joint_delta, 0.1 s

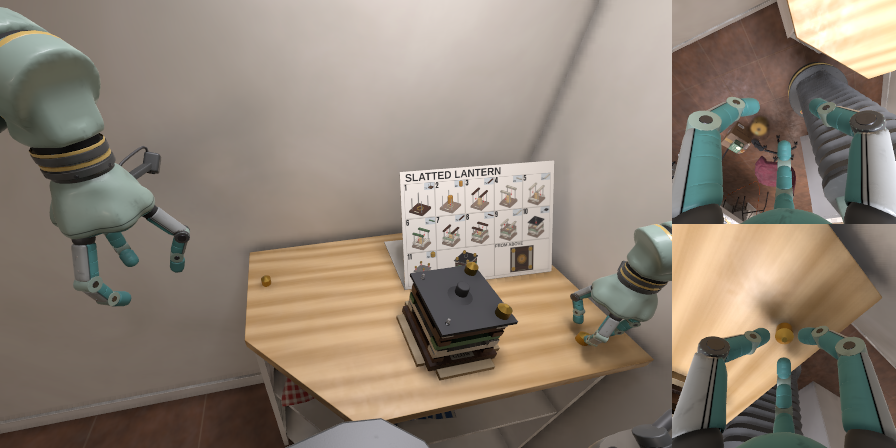R joints 31 103 -67 89 -93 65 -33, 242 -671 45, 1 0 -100, -100 1 -1, 37, tips 0 -27 146, 23 13 146, -23 13 146. L joints 113 29 -90 102 -108 118 -55, 451 108 316, 0 0 -100, 0 -100 0, 63, tips 0 40 147, 35 -20 147, -35 -20 147. Torso joints 376. Base. Camera 105 -34 604, 74 -29 -61, -36 -93 0

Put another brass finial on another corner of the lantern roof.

R495485485490503475509499t500500500i500499500m500500500 L500500500500500500500501t500501500i500500500m500500500 B500500500
